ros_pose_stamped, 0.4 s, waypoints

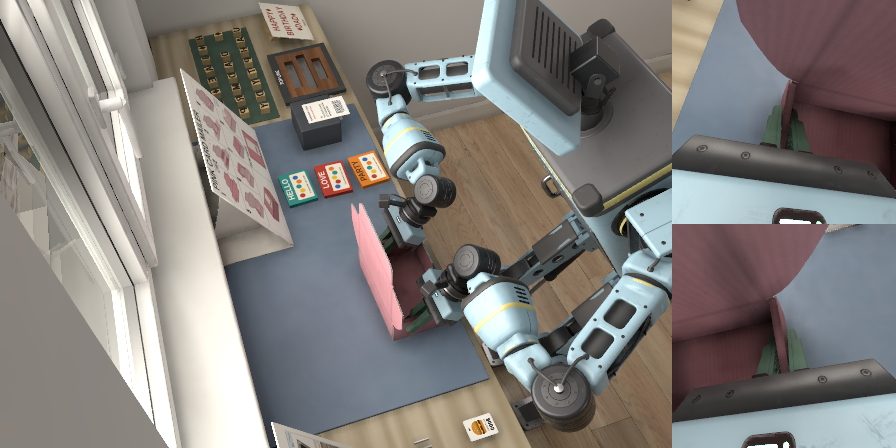R 492 -103 41, 63 1 -77, 1 -100 0, 12. L 492 107 52, 64 1 -77, 1 -100 0, 9. Base. Camera 812 767 1326, -15 -60 -79, -95 30 -4
right_pose: {position: {x: 0.4917, y: -0.1033, z: 0.0410}, orientation: {x: -0.942, y: -0.007, z: -0.336, w: 0.002}}
right_gripper: {position: 0.0116}
left_pose: {position: {x: 0.4919, y: 0.1068, z: 0.0520}, orientation: {x: -0.941, y: -0.007, z: -0.339, w: 0.001}}
left_gripper: {position: 0.0088}
base: {forward: 0.0000, left: 0.0000, turn_left: 0.000}

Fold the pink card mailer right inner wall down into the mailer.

right_pose: {position: {x: 0.4930, y: -0.1052, z: 0.0236}, orientation: {x: -0.941, y: -0.005, z: -0.338, w: 0.000}}
right_gripper: {position: 0.0246}
left_pose: {position: {x: 0.4920, y: 0.1058, z: 0.0514}, orientation: {x: -0.941, y: -0.003, z: -0.338, w: -0.001}}
left_gripper: {position: 0.0000}
base: {forward: -0.0002, left: 0.0000, turn_left: 0.000}
